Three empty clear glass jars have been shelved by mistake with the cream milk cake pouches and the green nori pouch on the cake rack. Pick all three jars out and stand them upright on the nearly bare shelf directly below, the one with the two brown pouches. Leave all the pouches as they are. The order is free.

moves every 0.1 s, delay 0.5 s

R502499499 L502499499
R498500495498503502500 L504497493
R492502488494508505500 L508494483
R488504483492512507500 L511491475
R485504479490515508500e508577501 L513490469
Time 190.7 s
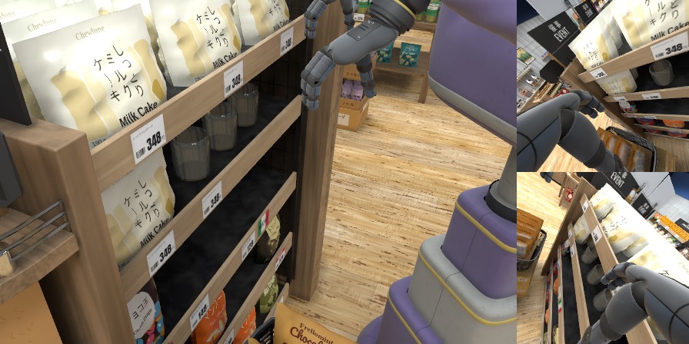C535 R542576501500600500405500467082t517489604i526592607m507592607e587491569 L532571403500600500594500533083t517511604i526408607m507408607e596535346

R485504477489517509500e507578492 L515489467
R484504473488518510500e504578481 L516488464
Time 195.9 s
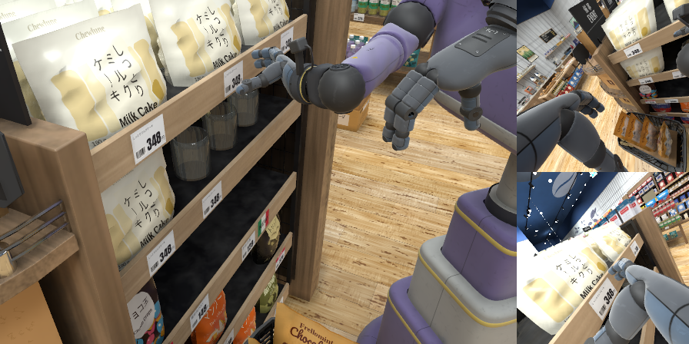C535 R496581438406528519519497598082t517469590i526613592m507613592e574567465 L551563358500600500594500533083t517511604i526408607m507408607e626537313

R501519501e496520501 L501519501e498526502
R501520501e496520501 L501520501e498527502
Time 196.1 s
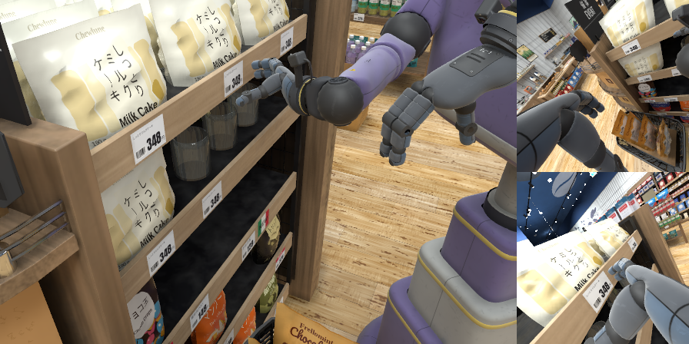C535 R495587438406528519519497598082t517469590i526613592m507613592e574572465 L551569358500600500594500533083t517511604i526408607m507408607e626544314

R501519501e496520501 L501519501e498527502
R501519502500500500500e495520501 L501519501e498527502
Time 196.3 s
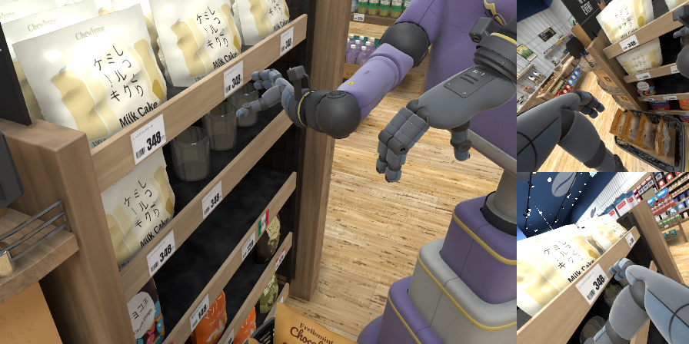C535 R496592438406528519519497598082t517469590i526613592m507613592e573577466 L551574358500600500594500533083t517511604i526408607m507408607e626550314

R501518502e495520501 L500519502e498526502
R501518501e495520501 L500518502e497526502
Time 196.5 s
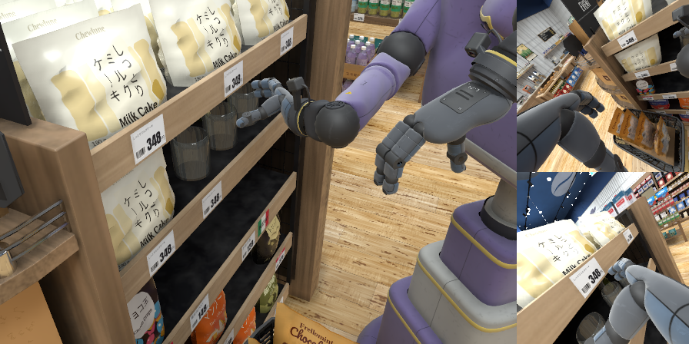C535 R496597438406528519519497598082t517469590i526613592m507613592e573581466 L551578358500600500594500533083t517511604i526408607m507408607e625556314

R500518501e495520501 L501518501e497526502
R500519501e496520501 L501519501e498527502
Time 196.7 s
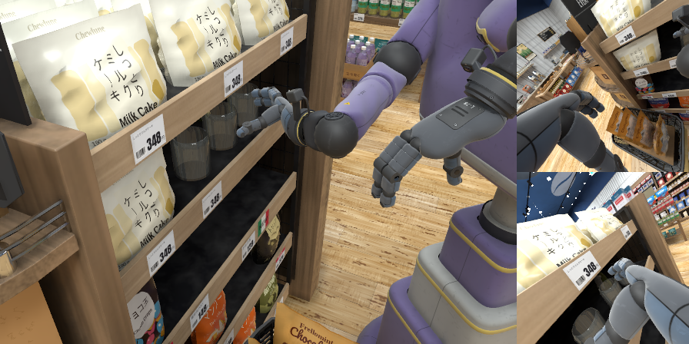C535 R496601438406528519519497598082t517469590i526613592m507613592e572586467 L551583358500600500594500533083t517511604i526408607m507408607e625562315

R501519501e495520502 L501518501e497527502
R502518502e494521503 L501518501e497528503
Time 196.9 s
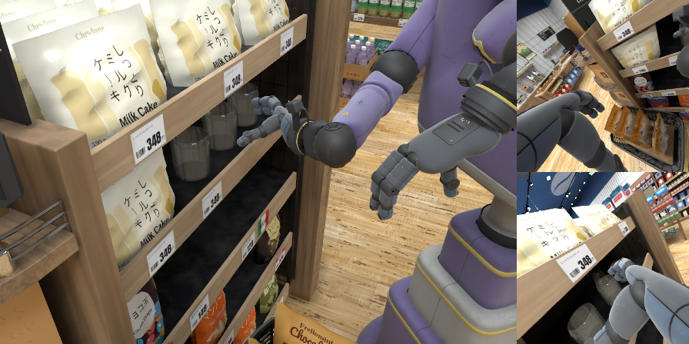C535 R496606438406528519519496598082t517469590i526613592m507613592e571591467 L551587358500600500594500533083t517511604i526408607m507408607e625568315

R501515502e494520503 L501515501e496527503
R501509501e494517502 L501509502e495523503
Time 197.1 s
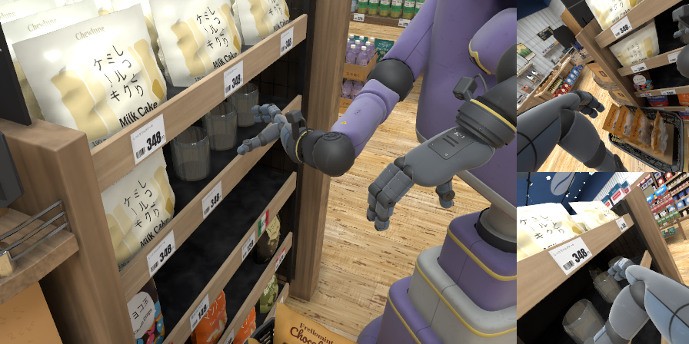C535 R496610438406528519519497598082t517469590i526613592m507613592e570596468 L550592358500600500594500533083t517511604i526408607m507408607e624574315

R501503501e496509501 L501503502e496516504
Le499507503
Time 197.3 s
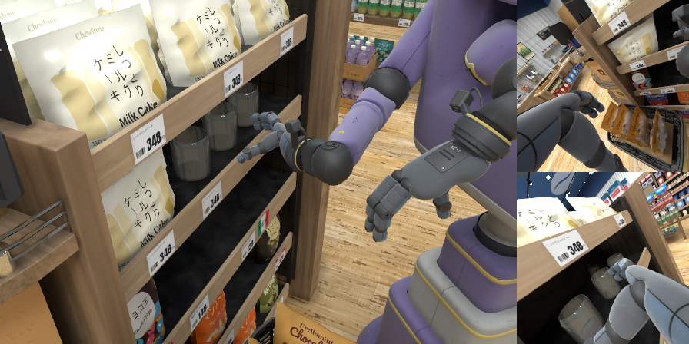C535 R495615438406528519519497598082t517469590i526613592m507613592e569601468 L550596358500600500594500533083t517511604i526408607m507408607e624580316

hold
hold
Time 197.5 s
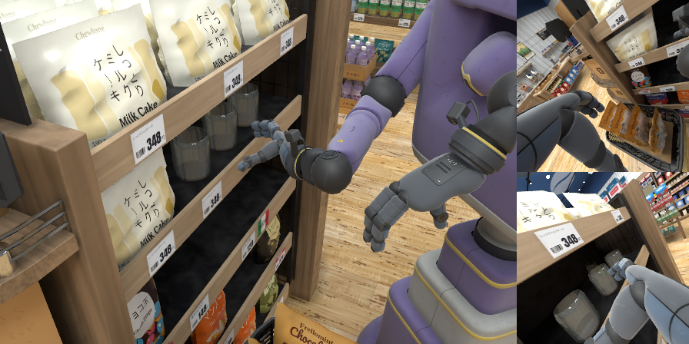C535 R496619438406528519519497598082t517469590i526613592m507613592e568606469 L551601358500600500594499533083t517511604i526408607m507408607e623586316

L501500501
hold
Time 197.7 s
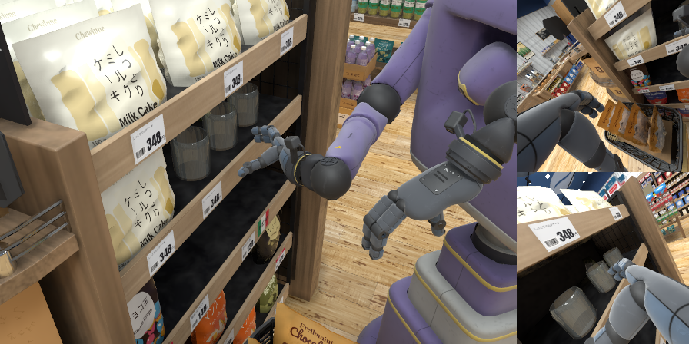C535 R496621438406528519519497598082t517469590i526613592m507613592e567608470 L550602358500600500594500533083t517511604i526408607m507408607e622590317

L501500501
R501498501e498503500 L501502501e499507502
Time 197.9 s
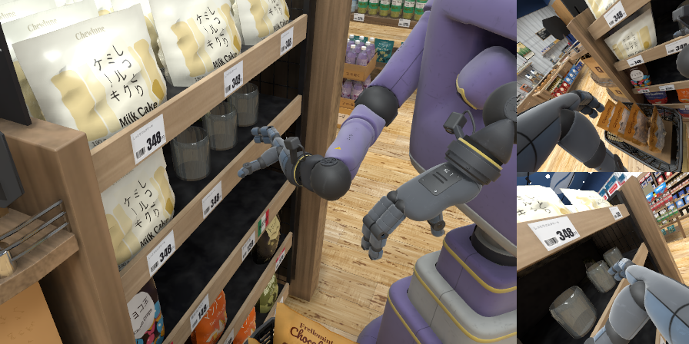C535 R495620438406528519519497598082t517469590i526613592m507613592e567608470 L551602358500600500594500533083t517511604i526408607m507408607e622590317

Re497506501 L501505501e498513503
Re498509500 L500507501e498515503
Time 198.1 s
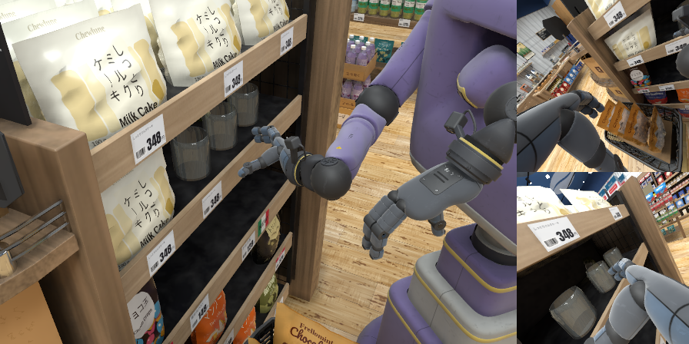C535 R496620438406528519519497598082t517469590i526613592m507613592e567608470 L551602358500600500594500533083t517511604i526408607m507408607e622590317

Re500512499 L500509501e498516503
R502498501e501516498 L501512501e498518503
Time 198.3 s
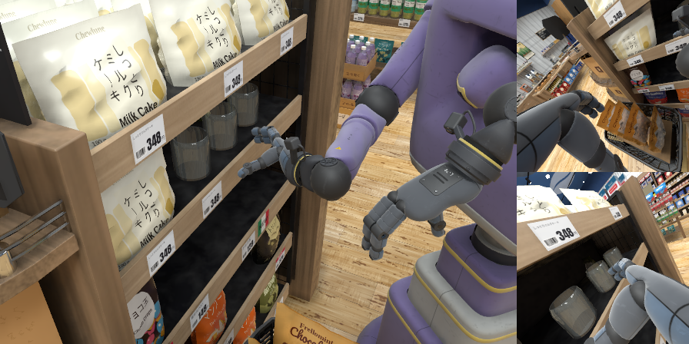C535 R496621438406528519519497598082t517469590i526613592m507613592e567608470 L551603358500600500594500533083t517511604i526408607m507408607e623590317

Re501519497 L501513501e497520502
Re501520497 L501515501e497522502
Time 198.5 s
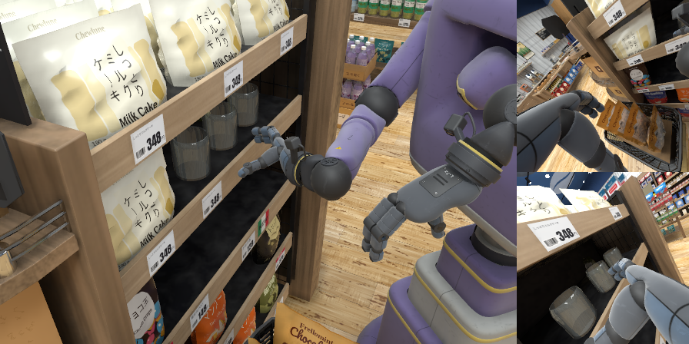C535 R496621438406528519519497598082t517469590i526613592m507613592e567609470 L551604358500600500594499533083t517511604i526408607m507408607e622593318

Re501521496 L500517501e497524502
Re500522495 L500518501e496525502
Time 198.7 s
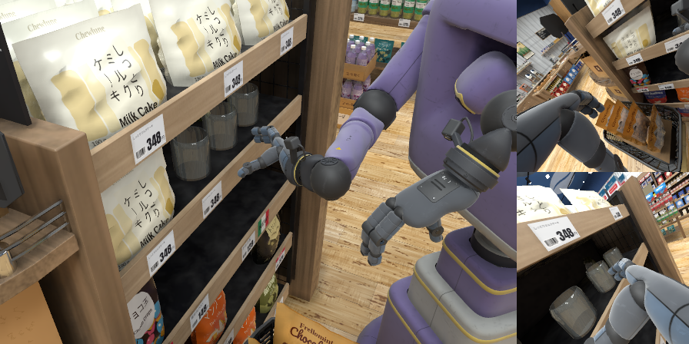C535 R495620438406528519519497598082t517469590i526613592m507613592e567612470 L551606358500600500594500533083t517511604i526408607m507408607e622596319

Re499522495 L501519501e496526502
Re499522494 L501520501e497526501
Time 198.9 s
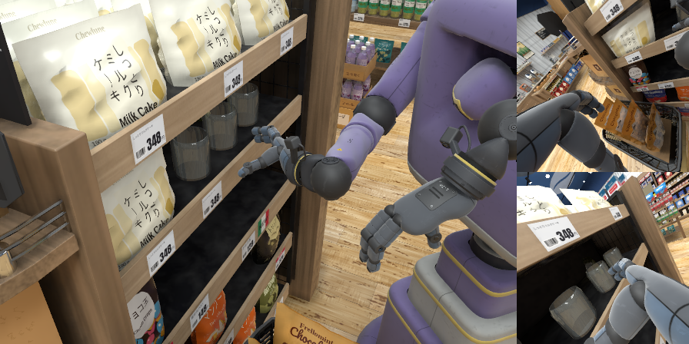C535 R496620438406528519519497598082t517469590i526613592m507613592e567616470 L551610358500600500594500533083t517511604i526408607m507408607e621601319

Re499521494 L501520501e497526501
Re498521494 L501520501e497526502
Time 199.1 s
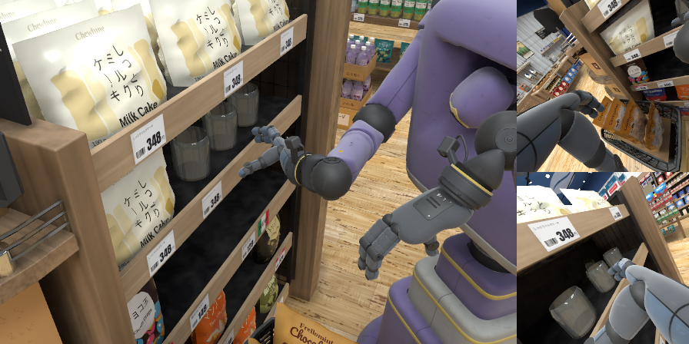C535 R496620438406528519519497598082t517469590i526613592m507613592e567621469 L550614358500600500594499533083t517511604i526408607m507408607e621606319

Re497520494 L501519501e496526502
R501499501e496520493 L501518501e495526501
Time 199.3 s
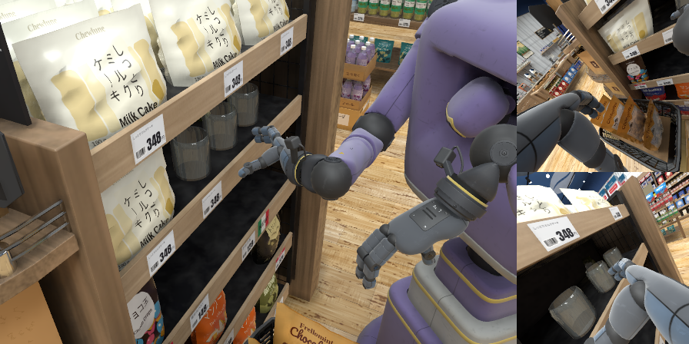C535 R496620438406528519519497598082t517469590i526613592m507613592e567626468 L550618358500600500594500533083t517511604i526408607m507408607e620612320

Re495520493 L501517501e494525501
Re494519493 L500516501e494525501
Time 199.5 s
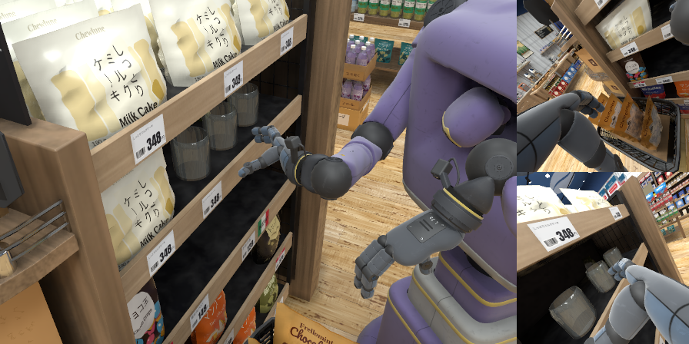C535 R496620438406528519519497598082t517469590i526613592m507613592e567631467 L551623358501600500594499533083t517511604i526408607m507408607e620618320

R501499501e495516494 L500515501e495522501
Re496514494 L501513501e496520502
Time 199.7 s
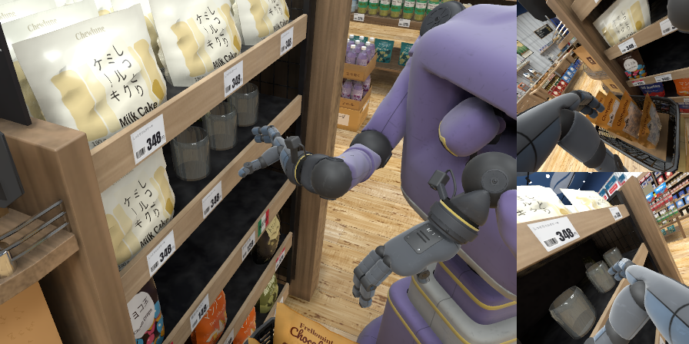C535 R496620438406528519519496598082t517469590i526613592m507613592e567636466 L551628358500600500594500533083t517511604i526408607m507408607e619624320

Re496511495 L502510501e497517502
Re497509496 L501509501e497514502
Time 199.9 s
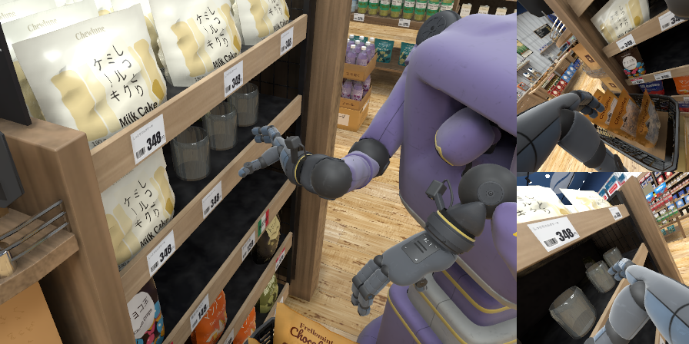C535 R496620438406528520519496598082t517469590i526613592m507613592e566641464 L551632358500600500594499533083t517511604i526408607m507408607e618629320

R501500501 L500506501e498511502
L501504501e499509503
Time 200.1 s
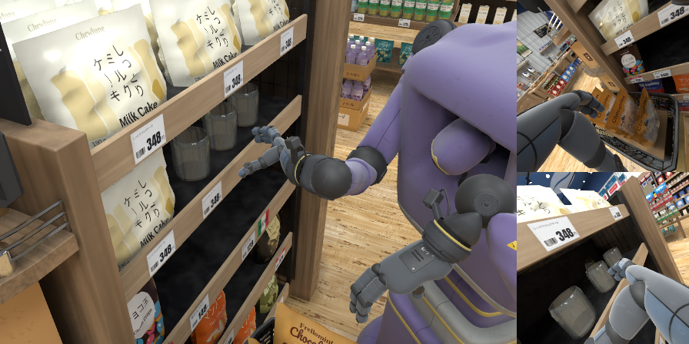C535 R496620438406528520519496598082t517469590i526613592m507613592e564644463 L550636358500600500594500533083t517511604i526408607m507408607e616634321

Le500506503
hold
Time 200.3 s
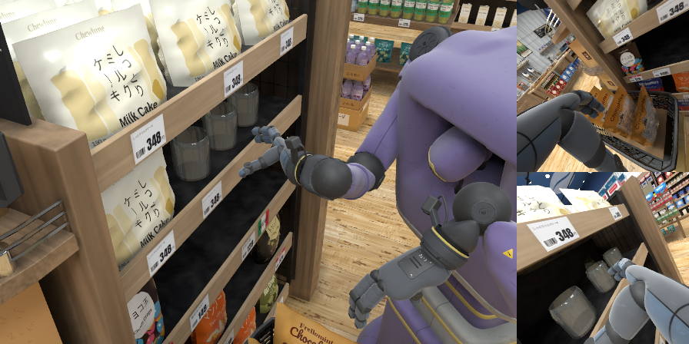C535 R496620438406528520519496598082t517469590i526613592m507613592e564647462 L551639358501600500594499533083t517511604i526408607m507408607e616638321

hold
hold
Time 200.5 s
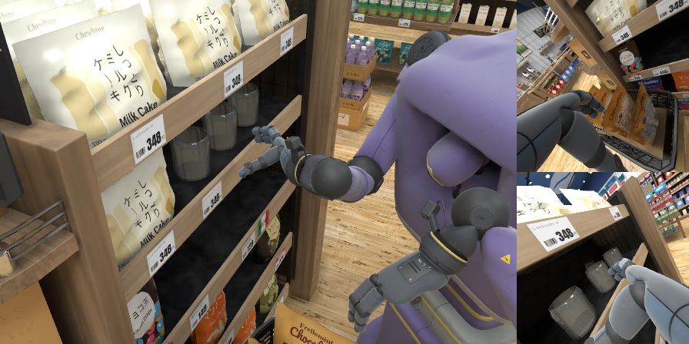C535 R496620438406528520519496598082t517469590i526613592m507613592e563649461 L550640358500600500594500533083t517511604i526408607m507408607e615641322

R483501511t500503504i500492507m500492507e486497510
R465503520t500511509i500488509m500488509e473491521
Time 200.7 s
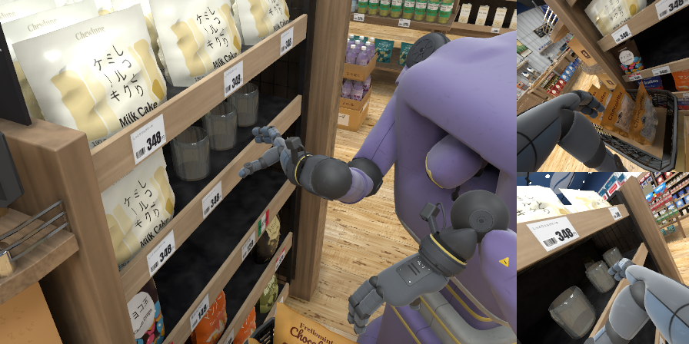C535 R496620438406528520520496598082t517469590i526613592m507613592e563649461 L551641358500600500594500533083t517511604i526408607m507408607e615642322

R456503525i500488509m500488509e469486524 L500498502500500501500
R456502523499501499500t500509506i500488508m500488508e475485517
R459502520i500488506m500488506e483487506
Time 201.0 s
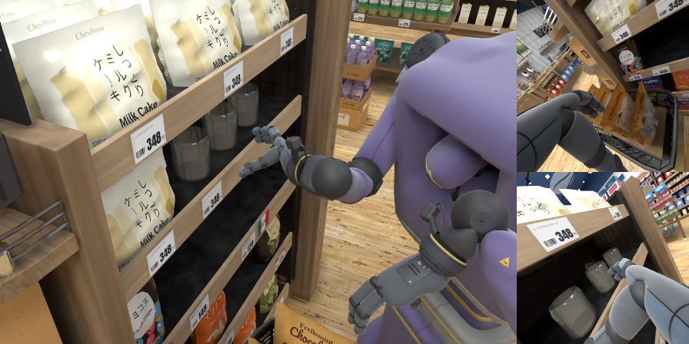C535 R496620438406528520520497598082t517469590i526613592m507613592e563649461 L551641358500600500594500533083t517511604i526408607m507408607e615642322

R463502515t500504502i500488504m500488504e489489499
R475501509500500500500t500504502i500489502m500489502
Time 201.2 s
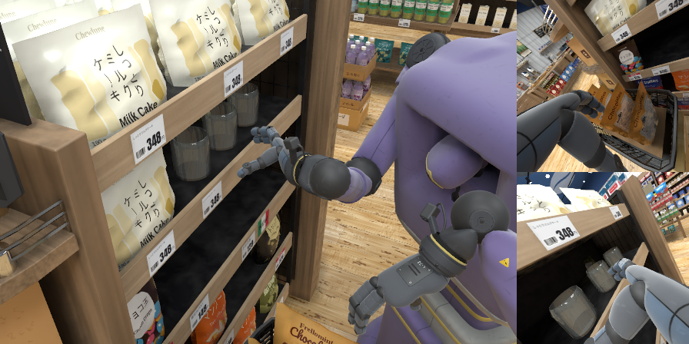C535 R490621441406528520520496598082t517471592i526609596m507609596e557647465 L551641358501600500594499533083t517511604i526408607m507408607e615642322

R487500504t500506504
R496499502t500507503i500496500m500496500
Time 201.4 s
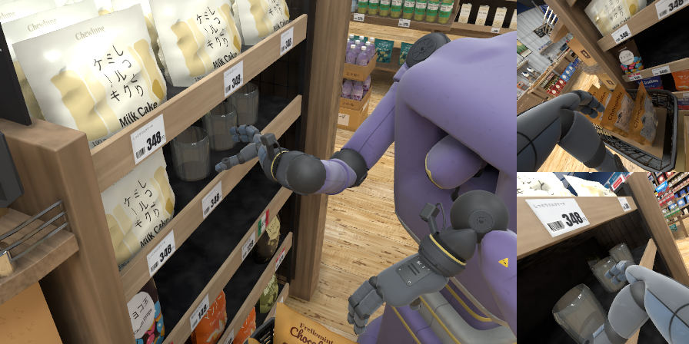C535 R480622446406528520520496598082t517478598i526601601m507601601e551644469 L551641358500600500594500533083t517511604i526408607m507408607e615642322

Rt500502501i500499500m500499500
Rt501505501i500492501m500495501
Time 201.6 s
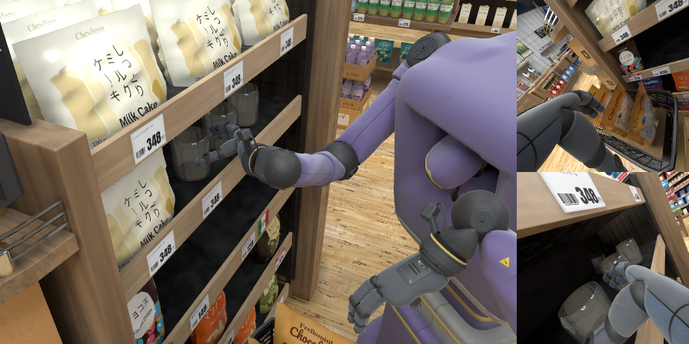C535 R471623450407529521521497598082t517481600i526594605m507594605e549642470 L551641358500600500594500533083t517511604i526408607m507408607e615642322

Rt501515503i500483501m500490501
Rt501522505i500479500m500488501
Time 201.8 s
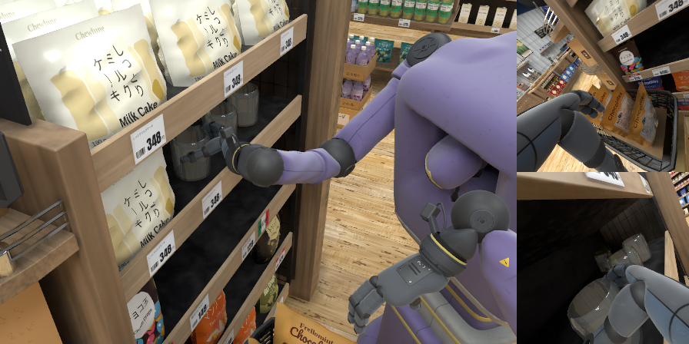C535 R466623451407529521521497598082t517484602i526587606m507587606e548640469 L551641358500600500594500533083t517511604i526408607m507408607e615642322

hold
hold
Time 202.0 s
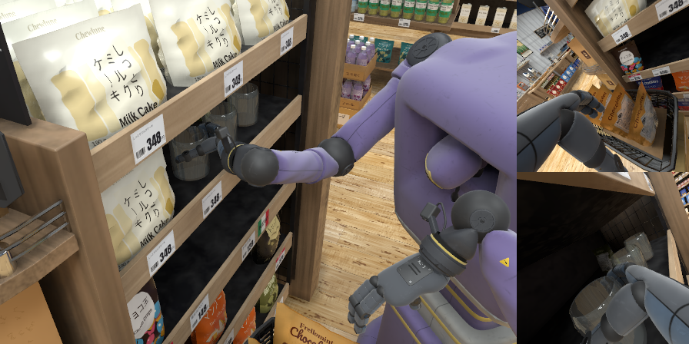C535 R465623451407529521521497598082t516485602i526587606m507587606e548640469 L551641358500600500594500533083t517511604i526408607m507408607e615642322

Ri500478500m500487501
hold
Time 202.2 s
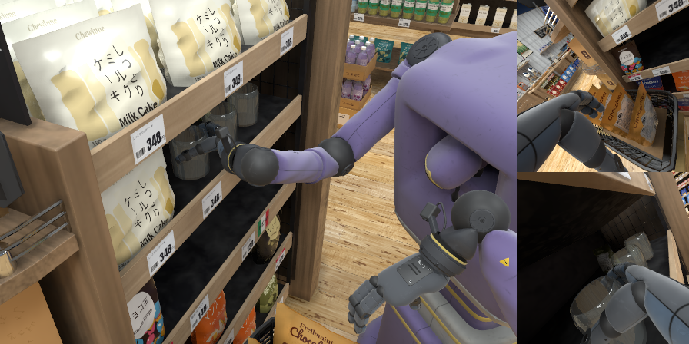C535 R465623451407529521521497598082t516484601i526587606m507587606e548640469 L551641358500600500594500533083t517511604i526408607m507408607e615642322

R501498500t501515502i500483499m500491500
Rt501510501i500486500m500492500
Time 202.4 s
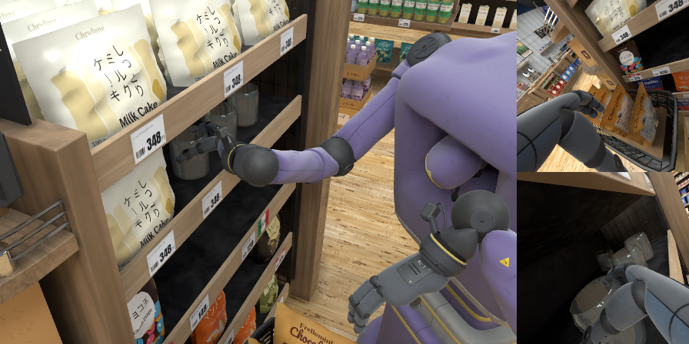C535 R465623451407529521521497598082t516484600i526588606m507588606e548640469 L551641358500600500594500533083t517511604i526408607m507408607e615642322

R501498500t501506501i500487500
Rt500502500i500488501
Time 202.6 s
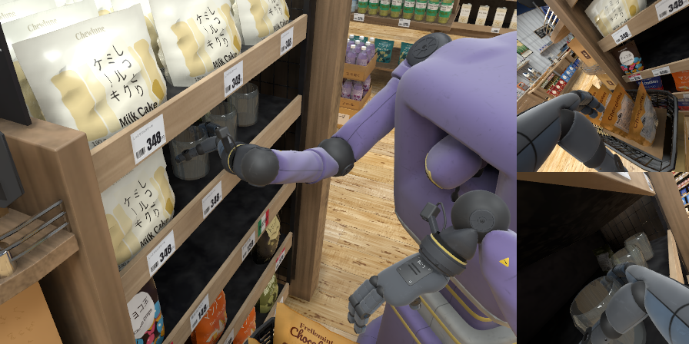C535 R465623451407529521521497598079t516489604i526585607m507585607e548640469 L551641358500600500594500533083t517511604i526408607m507408607e615642322

Rt500498499i500490500m500495500
R503493500t500504500i500484500m500491500
R506484499t500513502i500481499m500489500
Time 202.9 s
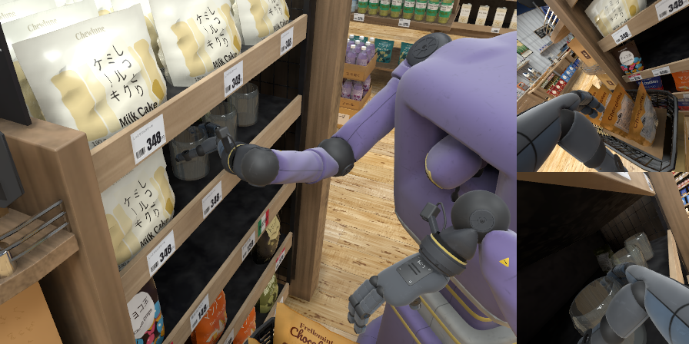C535 R465623451407529521521497598077t517492604i526585607m507585607e548640469 L551641358500600500594500533083t517511604i526408607m507408607e615642322

R515478495t500515503e496494498
R527478489t501519503i500479498m500488500e496495500
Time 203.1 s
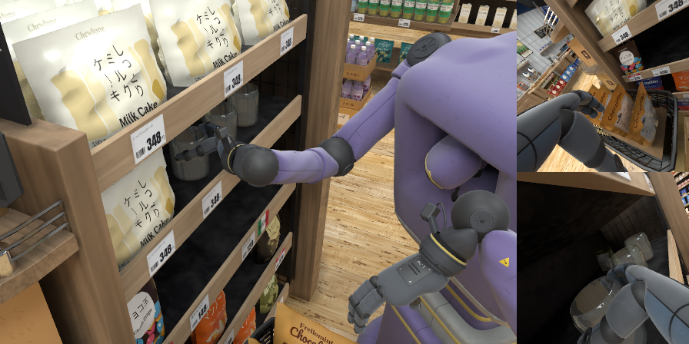C535 R465623451407529521521497598077t517492604i526586607m507586607e548640469 L551641358500600500594500533083t517511604i526408607m507408607e615642322

R537483484t501520503e504502494
R544491481e521512481
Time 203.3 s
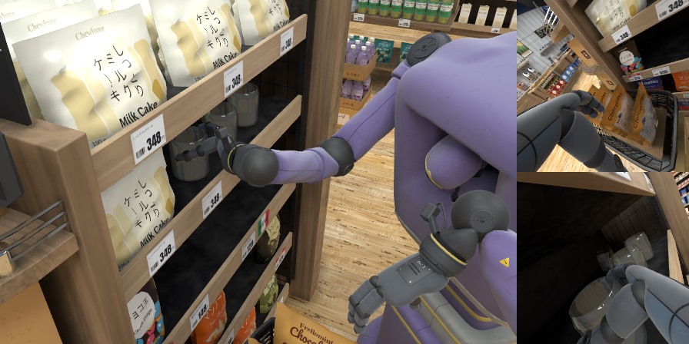C535 R466622451407529521521497598077t517491604i526584607m507584607e548640469 L551641358500600500594500533083t517511604i526408607m507408607e615642322

R548499480e534519473
R549503481e538519474
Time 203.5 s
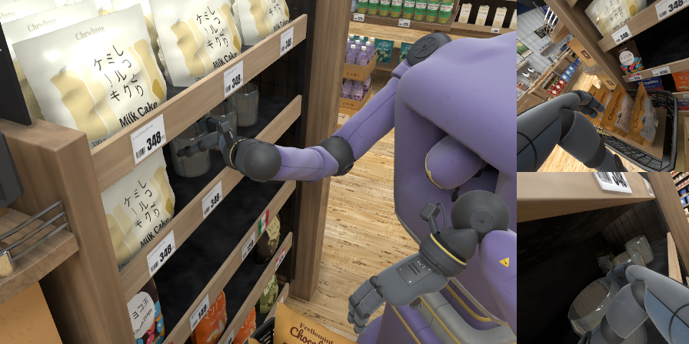C535 R468618450407529521521497598076t516490604i526582607m507582607e547639469 L551641358500600500594500533083t517511604i526408607m507408607e615642322

R540515488500498500500e533521490
R526533498500493501500e523525517
